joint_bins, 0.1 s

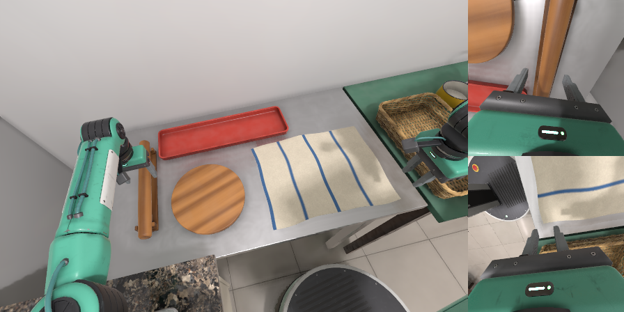R joints 110 48 -104 139 -80 81 8, 369 -171 939, 0 -1 -100, 99 -17 0, 32. L joints 91 52 -95 62 93 -86 1, 703 512 877, 0 0 -100, 16 99 0, 73. Torso joints 550. Camera 274 323 1477, 53 -15 -84, -37 -93 -7

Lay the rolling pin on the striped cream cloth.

127 128 127 128 126 127 128 74 123 128 128 127 127 133 128 170 130
